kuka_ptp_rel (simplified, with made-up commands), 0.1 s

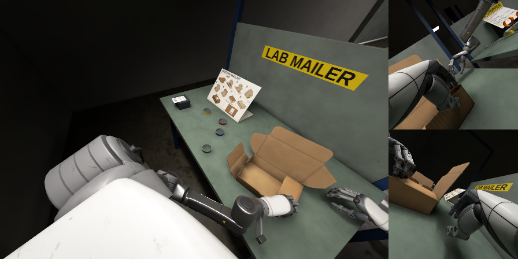R joints 36 45 -33 57 136 -64 -92, 674 -277 922, 17 60 -78, 30 72 63, 29, tips 15 28 134, 25 73 136, 6 73 135, -11 74 131. L joints 14 15 -68 102 -43 -40 66, 479 -132 929, 48 -35 -80, -65 48 -59, 32, tips 15 -27 134, 25 -75 136, 7 -75 136, -11 -75 131. Torso joints 866. Base. Camera 113 53 1566, 51 48 -72, 69 -73 0

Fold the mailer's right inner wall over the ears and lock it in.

R: PTP_REL {A1 1.89, A2 -2.63, A3 0.03, A4 -3.46, A5 -1.48, A6 -1.66, A7 -1.01}
R: GRIP(29.4)
L: PTP_REL {A1 -0.02, A2 0.00, A3 -0.03, A4 0.05, A5 -0.03, A6 -0.05, A7 -0.03}
L: GRIP(30.9)
